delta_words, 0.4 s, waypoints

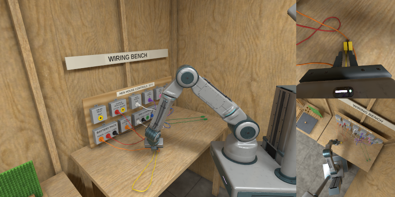R 10 638 911, 3 82 57, 100 1 -7, 20. Base. Camera 658, -2 31 95, 100 5 0

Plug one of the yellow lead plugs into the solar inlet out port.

R right 1 away 19 tipright 1 B500500500
